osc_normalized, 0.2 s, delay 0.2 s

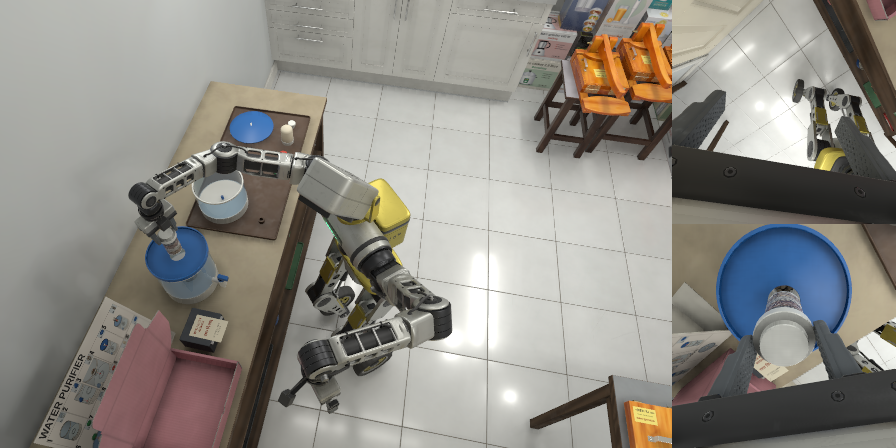R 561 -286 335, 0 0 -100, -92 -38 0, 58. L 370 400 508, 0 0 -100, 0 -100 0, 110. Base. Camera 469 626 1591, -27 -46 -85, -87 49 1

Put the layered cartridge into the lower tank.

[-0.001, 0.006, -0.085, 0.000, 0.000, 0.000, 0.06, 0.000, 0.000, 0.000, 0.000, 0.000, 0.000, -1.00, 0.000, 0.000, 0.000]
